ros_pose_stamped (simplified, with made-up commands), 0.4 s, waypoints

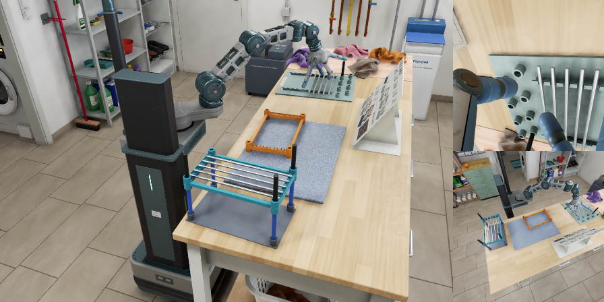R 566 -582 1026, 28 -32 -90, 76 66 0, 40, tips 0 -29 157, 124 0 138, 0 30 157, -124 0 138. Base. Camera -1349 -823 1812, 77 32 -55, 36 -93 -4
pose: {position: {x: 0.5661, y: -0.5823, z: 1.0260}, orientation: {x: 0.405, y: 0.888, z: -0.090, w: 0.200}}
gripper: {position: 0.0399}
thumb: {thumb_x: 0.0000, thumb_y: -0.0292, thumb_z: 0.1569}
index: {index_x: 0.1240, index_y: 0.0000, index_z: 0.1381}
middle: {middle_x: 0.0000, middle_y: 0.0297, middle_z: 0.1572}
ring: {ring_x: -0.1237, ring_y: 0.0000, ring_z: 0.1385}
base: {forward: 0.0000, left: 0.0000, turn_left: 0.000}

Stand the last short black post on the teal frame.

pose: {position: {x: 0.5675, y: -0.5822, z: 1.0250}, orientation: {x: 0.405, y: 0.888, z: -0.090, w: 0.199}}
gripper: {position: 0.0404}
thumb: {thumb_x: 0.0000, thumb_y: -0.0291, thumb_z: 0.1570}
index: {index_x: 0.1239, index_y: 0.0000, index_z: 0.1386}
middle: {middle_x: 0.0000, middle_y: 0.0298, middle_z: 0.1572}
ring: {ring_x: -0.1238, ring_y: 0.0000, ring_z: 0.1382}
base: {forward: 0.0913, left: -0.0009, turn_left: -0.023}
